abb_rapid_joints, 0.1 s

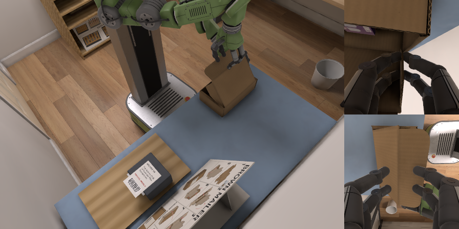R joints -23 5 82 28 67 -156 -90, 522 -12 211, 0 0 -100, -100 0 0, 38, tips 18 -27 146, 18 27 146, -18 27 146, -18 -27 147. L joints -26 -43 57 83 -22 -52 -31, 542 91 100, 87 3 -49, -7 100 -7, 0, tips 19 7 146, 18 -6 146, -18 -7 146, -18 6 146. Torso joints 737. Base. Camera 902 -591 939, -42 31 -85, 70 71 -9
T_ROB_R: MoveAbsJ [-22.8,5.5,82.1,28.1,66.9,-155.9,-90.3], vmax, fine, tool0;
T_ROB_R: g_MoveTo 37.9;
T_ROB_R: Set_thumb [18.4,-27.0,146.5];
T_ROB_R: Set_index [18.4,26.9,146.4];
T_ROB_R: Set_middle [-18.4,27.0,146.3];
T_ROB_R: Set_ring [-18.4,-27.1,146.7];
T_ROB_L: MoveAbsJ [-25.8,-43.1,56.7,83.0,-21.7,-52.0,-30.7], vmax, fine, tool0;
T_ROB_L: g_MoveTo 0.0;
T_ROB_L: Set_thumb [18.5,6.9,146.2];
T_ROB_L: Set_index [18.4,-5.9,146.4];
T_ROB_L: Set_middle [-18.4,-7.0,145.9];
T_ROB_L: Set_ring [-18.4,6.0,146.0];
Set_torso [736.7];
Set_base [0.0,0.0,0.0];

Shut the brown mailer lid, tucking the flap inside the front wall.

T_ROB_R: MoveAbsJ [-22.6,2.8,81.3,29.9,62.4,-150.4,-94.8], vmax, fine, tool0;
T_ROB_R: g_MoveTo 38.4;
T_ROB_R: Set_thumb [18.4,-27.4,146.8];
T_ROB_R: Set_index [18.4,27.3,146.5];
T_ROB_R: Set_middle [-18.4,26.7,146.3];
T_ROB_R: Set_ring [-18.4,-27.8,146.6];
T_ROB_L: MoveAbsJ [-25.7,-42.8,56.0,83.3,-21.9,-51.8,-30.7], vmax, fine, tool0;
T_ROB_L: Set_thumb [18.6,-10.9,136.4];
T_ROB_L: Set_index [18.4,20.3,131.8];
T_ROB_L: Set_middle [-18.4,16.4,132.4];
T_ROB_L: Set_ring [-18.4,-17.0,133.0];
Set_base [0.1,-0.1,0.0];
